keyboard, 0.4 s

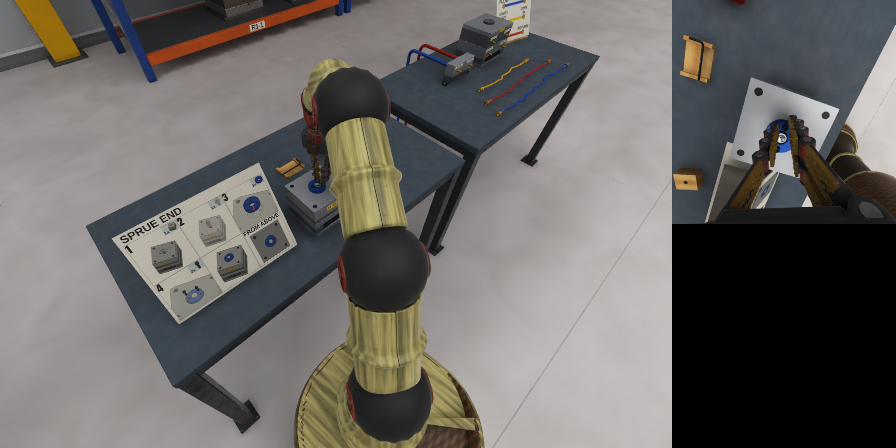R -47 741 774, 0 100 0, 90 0 -44, 16. Camera 909, 0 79 62, 100 0 0

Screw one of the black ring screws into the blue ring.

> f1 s1 q11 x16
